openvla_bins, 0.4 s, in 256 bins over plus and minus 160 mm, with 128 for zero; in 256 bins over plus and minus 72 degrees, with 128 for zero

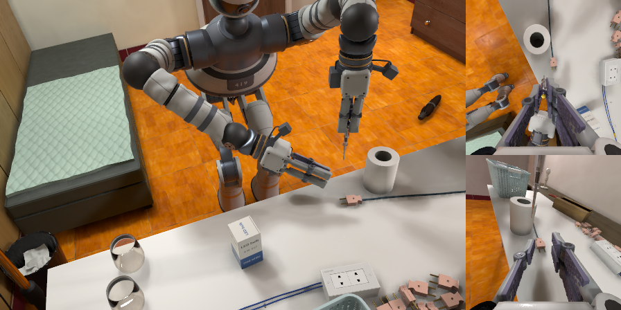R 216 45 948, 92 39 -5, -25 46 -85, 30. L 257 -72 872, 10 76 65, -9 65 -75, 10. Camera 766, -11 -74 -66

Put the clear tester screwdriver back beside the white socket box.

99 106 119 114 151 131 65 116 137 123 121 138 144 0
